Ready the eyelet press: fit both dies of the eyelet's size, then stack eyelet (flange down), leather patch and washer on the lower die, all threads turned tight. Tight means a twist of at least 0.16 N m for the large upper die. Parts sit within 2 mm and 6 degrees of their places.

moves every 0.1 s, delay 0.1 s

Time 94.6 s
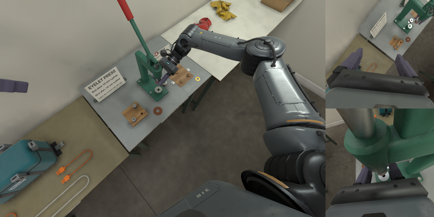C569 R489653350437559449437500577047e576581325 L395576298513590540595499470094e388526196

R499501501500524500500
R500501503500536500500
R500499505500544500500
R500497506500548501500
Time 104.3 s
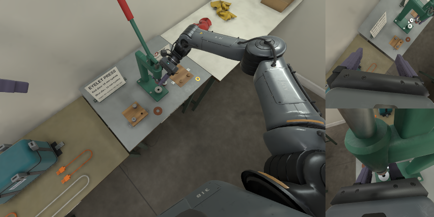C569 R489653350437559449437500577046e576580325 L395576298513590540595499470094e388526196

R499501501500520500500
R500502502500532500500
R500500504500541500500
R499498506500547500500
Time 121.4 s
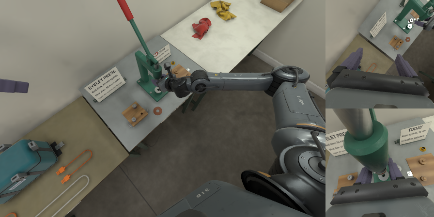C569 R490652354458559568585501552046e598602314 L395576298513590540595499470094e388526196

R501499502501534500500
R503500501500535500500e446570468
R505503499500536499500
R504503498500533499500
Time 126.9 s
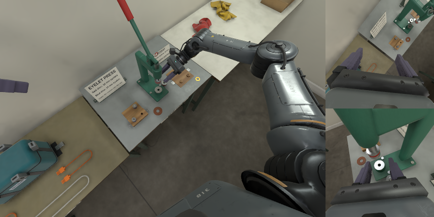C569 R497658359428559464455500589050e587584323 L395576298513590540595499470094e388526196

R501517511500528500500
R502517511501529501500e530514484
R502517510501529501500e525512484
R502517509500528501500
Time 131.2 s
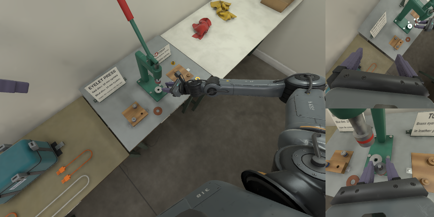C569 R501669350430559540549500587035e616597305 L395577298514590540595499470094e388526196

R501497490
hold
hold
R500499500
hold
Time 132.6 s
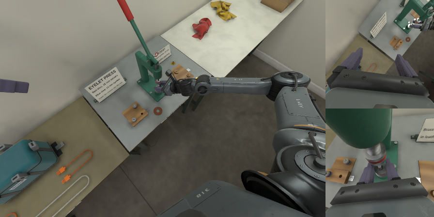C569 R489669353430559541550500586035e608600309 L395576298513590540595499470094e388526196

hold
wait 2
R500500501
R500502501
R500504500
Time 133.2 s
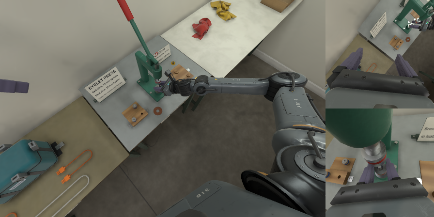C569 R489670354431559541550500586035e607601310 L395577298513590540595499470094e388526196

R500505500
R500505500
R500505500
R500504500
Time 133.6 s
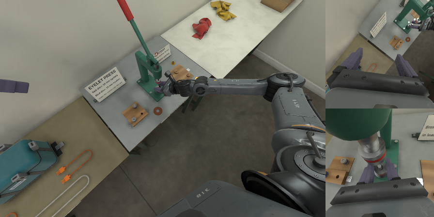C569 R489673354430559541550500586035e606602310 L395577298513590540595499470094e388526196

R500504500
R500505500
R500505500
R500500500
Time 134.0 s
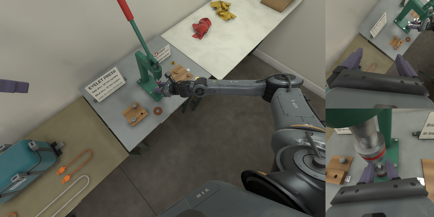C569 R489674354430559541550500586035e606603309 L395577298513590540595499470094e388526196

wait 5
R500500500500500500513
hold
hold
hold
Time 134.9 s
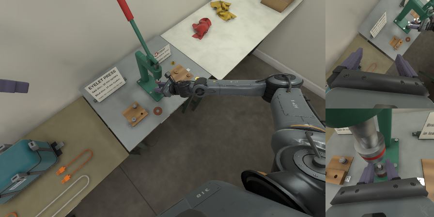C569 R489674354430559541550500586035e606603309 L395576298513590540595499470094e388526196

hold
hold
R501498500
R504492498
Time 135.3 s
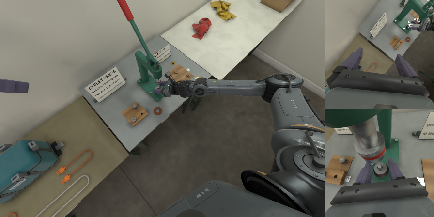C569 R489674354430559541550500586048e606603309 L395576298513590540595499470094e388526196

R508487496
R515488492
R521492490
R522496497500502500500
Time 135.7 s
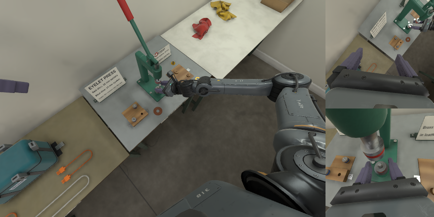C569 R492670352430559541550500586048e610600308 L395576298513590540595499470094e388526196

R518498508500503500497
R514500525500505501500
R514503538500507501500
R515505546500509500500
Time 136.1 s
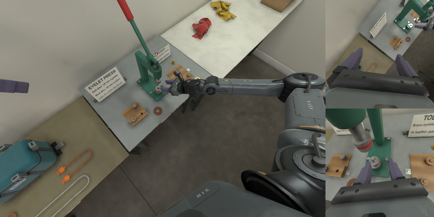C569 R501669358433559545556500583046e615597306 L395576298513590540595499470094e388526196

R516505550500510500495
R516504552500510500500
R517505551500510500500
R517505551500510500500
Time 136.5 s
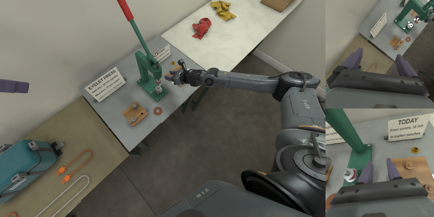C569 R508671377439559553566500575040e612598308 L395576298513590540595499470094e388526196

R517505551501510500495
R516504551501510499500
R515505548500510499500
R512508542500509500500
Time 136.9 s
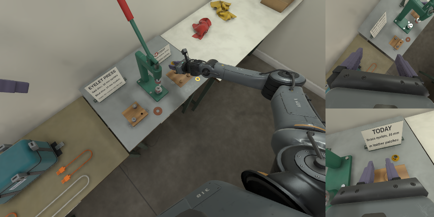C569 R515673400448558562576500565035e604601311 L395577298513590540595499470094e388526196

R507510534500506500500
R501513524500504500500
R497513515
R497508506
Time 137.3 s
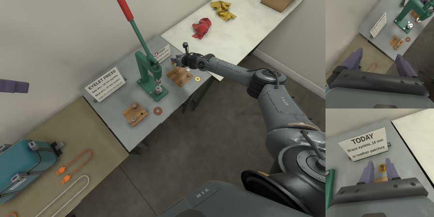C569 R518677415454559566582500557035e593605315 L395576298513590540595499470094e388526196

R500502501
hold
hold
hold
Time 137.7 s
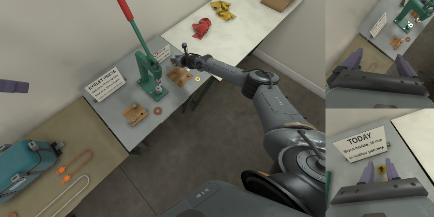C569 R517679417454559567582500557035e590606315 L395576298513590540595499470094e388526196

hold
hold
R498508502
R496517504
R495520503
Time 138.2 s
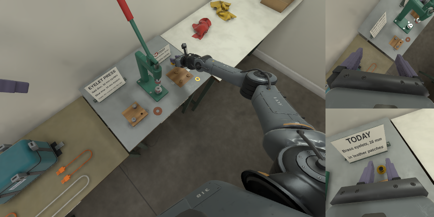C569 R517682417454559567582500557035e589606315 L395577298513590540595499470094e388526196

R497517502
R500510502
hold
R501500500
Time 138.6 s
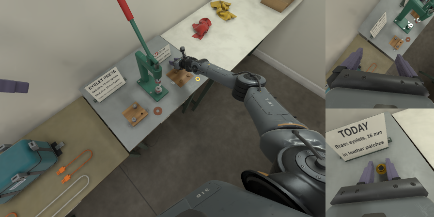C569 R516688418454559567582500557035e582610315 L395576298513590540595499470094e388526196

R500500500500500500478
R500500500
hold
hold
hold
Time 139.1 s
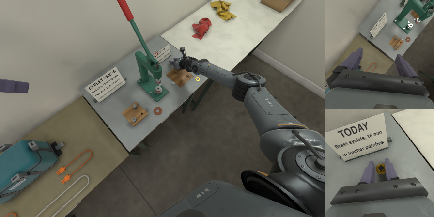C569 R516688418454559567582500557024e582610315 L395576298513590540595499470094e388526196

hold
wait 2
R500490500
R500482499
R499480494
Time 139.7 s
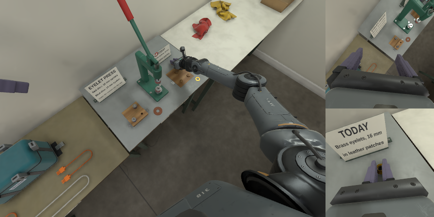C570 R516686418454558567582500557018e583609315 L395576298513590540595499470094e388526196

R496484485
R493488471e526490496
R490491459
R488491452
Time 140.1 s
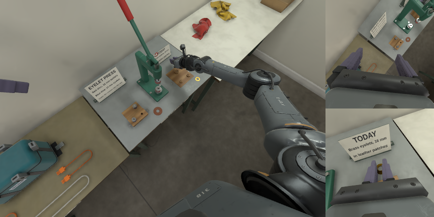C569 R514679411454559567583500557018e593605314 L395577298513590540595499470094e388526196

R487491449
R487490448
R487490448
R486490448
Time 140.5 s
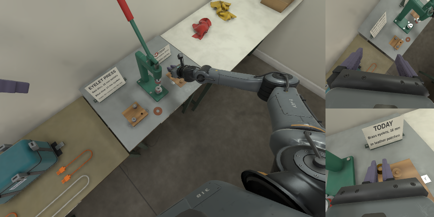C569 R509675389454559567583500556018e604603310 L395577298514590540595499470094e388526196

R486491448
R486490448
R487490448
R487490450
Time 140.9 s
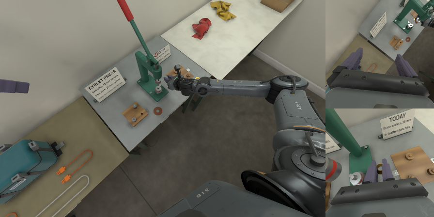C569 R503670366454559567582500557018e609603307 L395577298514590540595499470094e388526196

R488491453
R490493463
R493496475e496502502
R497498488e497500502
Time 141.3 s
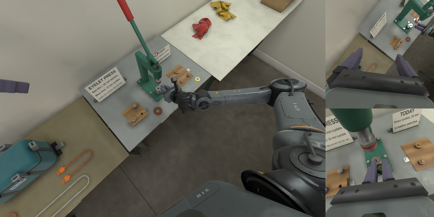C570 R498666345454559567582500557018e609605306 L395577298513590540595499470094e388526196

R499499497
R500500500
hold
hold
hold
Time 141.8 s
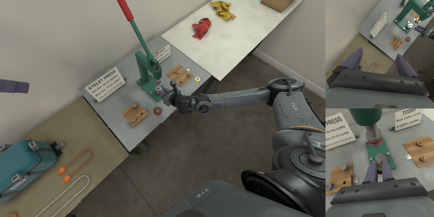C569 R498666343454559567582500557018e609605306 L395577298513590540595499470094e388526196

hold
R495500508
R489499517
R483498524
R482499525
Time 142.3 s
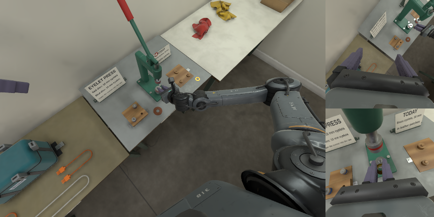C569 R495665348454558567582500557018e607606307 L395577298513590540595499470094e388526196

R488504518
R494507509
hold
hold
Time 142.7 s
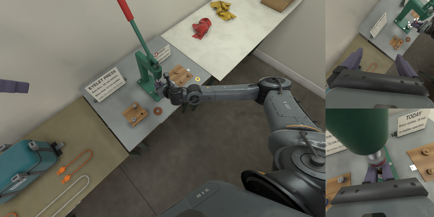C569 R490667354454559567582500557018e601608309 L395577298513590540595499470094e388526196

R500500500
hold
R500501500
R500502500
R500504500
R500505500
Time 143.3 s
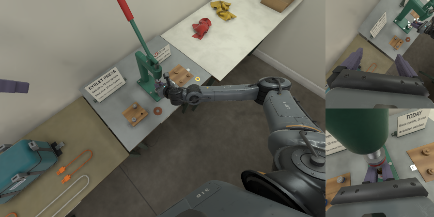C569 R490668354454559567582500557018e601608309 L395577298513590540595499470094e388526196

R500505500
R500505500
R500505500
R500505500
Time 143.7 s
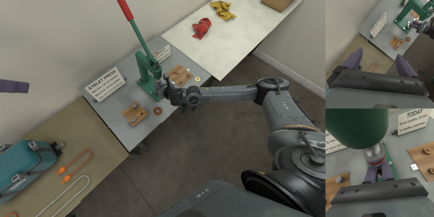C569 R490670354454559567582500557018e601609309 L395577298513590540595499470094e388526196

R500505499
R500505499
R500504500
R500500500
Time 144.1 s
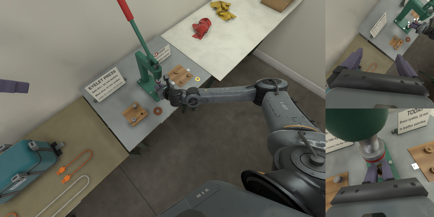C569 R490671354454558567582500557018e600609309 L395577298513590540595499470094e388526196

hold
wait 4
R500500500500500500516
hold
hold
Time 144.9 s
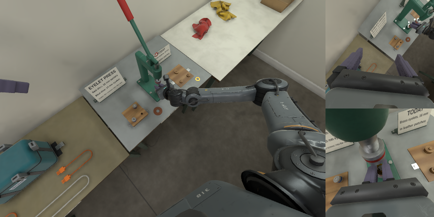C569 R490671354454559567582500557018e600609309 L395577298513590540595499470094e388526196

hold
hold
hold
hold
R502494498
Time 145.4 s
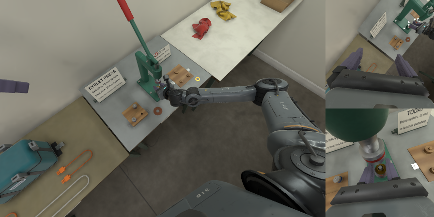C569 R490671354454559567582500557034e600609309 L395577298513590540595499470094e388526196

R503487495
R508486489
R512490482500500500506
R512496474
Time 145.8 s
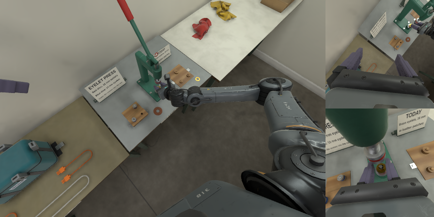C569 R491667352454558567582500557034e603607309 L395577298513590540595499470094e388526196

R509502469500500500518
R503510464501500500500
R497516460501500500530
R494519458501500500500
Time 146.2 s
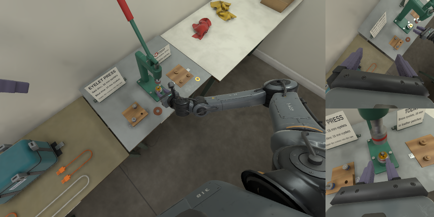C569 R495669336454558567582500557050e604610306 L395577298514590540595499470094e388526196

R494519459501500501514
R495518469
R495517481
R494516493
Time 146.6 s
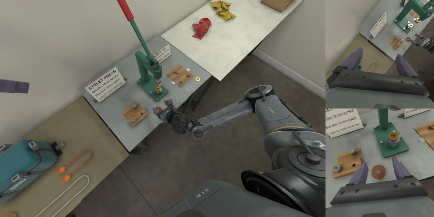C570 R493676321453558567582500557071e596618305 L395577298513591540595499470094e388526196

R494515501501500500500
R496510504
hold
hold
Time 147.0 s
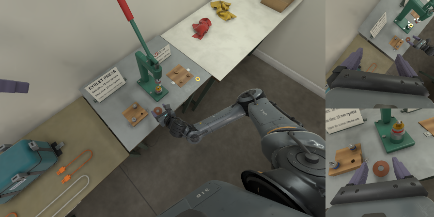C569 R491682320453557568582500557071e592622304 L395577298513590540595499470094e388526196

R500500500
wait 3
R500501500
R499503501
R498504502
R498504502
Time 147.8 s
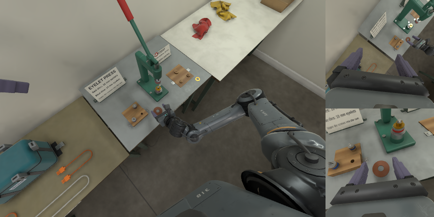C569 R490683321453557568582500557071e592622304 L395577298513590540595499470094e388526196

R498505502
R498505502
R498505502
R498505501
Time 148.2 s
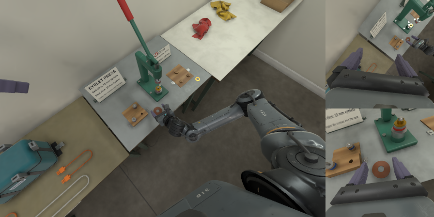C569 R490685321453557568582500557071e591623304 L395577298513590540595499470094e388526196

R499505501500501500500
R500505501
R500505500
R500505500
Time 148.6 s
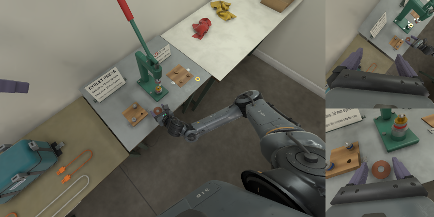C569 R489687322454557568583500556071e590624303 L395577298513590540595499470094e388526196

R500505499
R500505499
R500506499
R500500499500500500500
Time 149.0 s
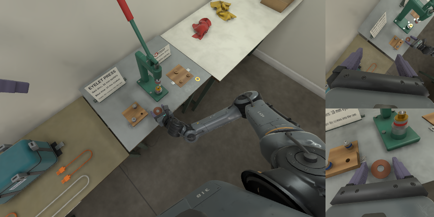C569 R489689322454556568583500556070e590625302 L395577298513590540595499470094e388526196

hold
hold
hold
hold
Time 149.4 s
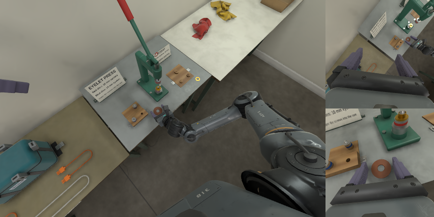C569 R489689322454556568583500556071e590624303 L395577298513590540595499470094e388526196

hold
R501500500500500500480
hold
hold
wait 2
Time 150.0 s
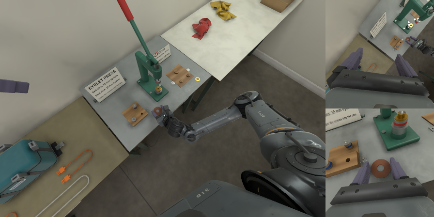C569 R489689322454556568583500556057e590624303 L395577298513590540595499470094e388526196

hold
R500499499500500500493
R500497500500500500504
R500493500
R500486500
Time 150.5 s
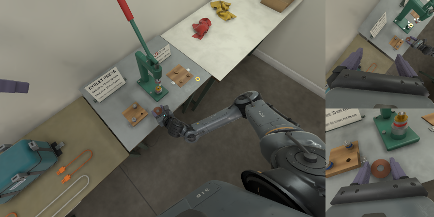C569 R489688322454556568583500556057e590624303 L395577298513590540595499470094e388526196

R500482500
R500488501
R500496501
hold
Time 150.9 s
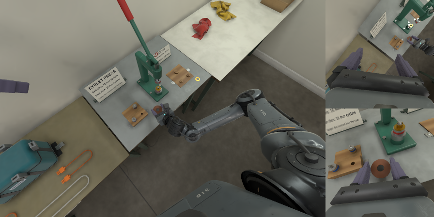C569 R489682322454556568583500556057e591622304 L395577298513590540595499470094e388526196

hold
hold
hold
R500490501
R501480503
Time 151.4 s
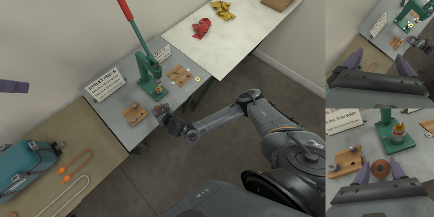C569 R489681322454556568583500556057e592622304 L395577298513590540595499470094e388526196

R504474512501500501500
R508472522503499502500
R512475533505499503500
R515480542505500504500
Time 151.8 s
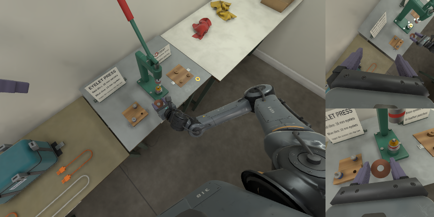C569 R492669331452552570582500557057e599614306 L395577298513590540595499470094e388526196

R510486543505500504500
R502491539504499502500
R492497534
R486501529500500501500
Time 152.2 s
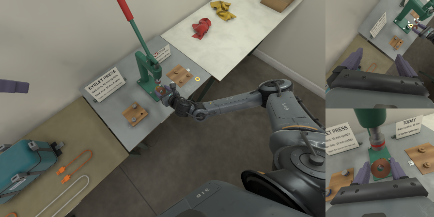C569 R494665347450546573582499557057e605609307 L395577298513590540595499470094e388526196

R488506518
R493508508500500500500
R498506502
R500502500
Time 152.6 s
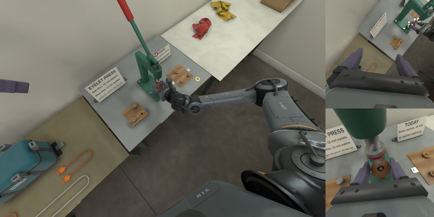C569 R490667354449546573582500557057e601609309 L395577298513590540595499470094e388526196

hold
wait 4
R500501500
R501502499
R502503499
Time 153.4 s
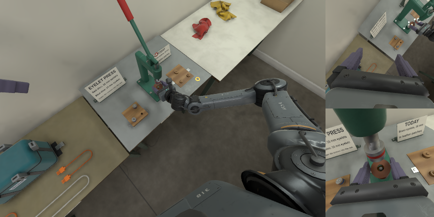C569 R490668353450546573582500557057e601610309 L395577298513590540595499470094e388526196

R501503500e499498502
R500503500
R499501501
R499501501
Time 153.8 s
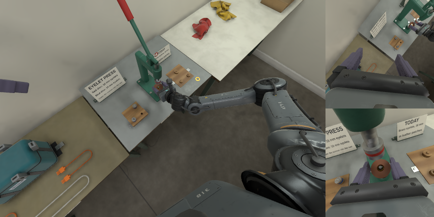C569 R490669353450546573582500557057e600609309 L395576298513590540595499470094e388526196

R499501501
R498501501499500499500
R499502501496500497500
R500503501494500496500
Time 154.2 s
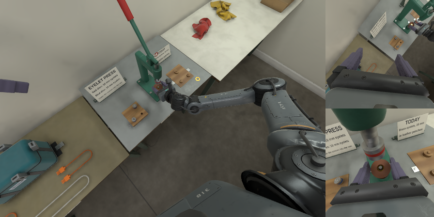C569 R490670354450548572582500557057e600609309 L395576298513590540595499470094e388526196

R501505500493500496500
R501506499494500497500
R500506499497500498500
R500505500
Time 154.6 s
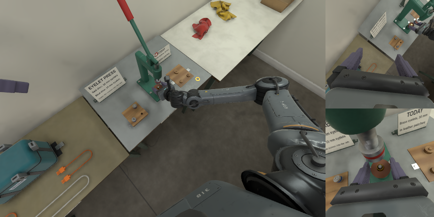C569 R490672354453556568582500557057e600608310 L395576298513590540595499470094e388526196

R500500500500500500500
hold
hold
hold
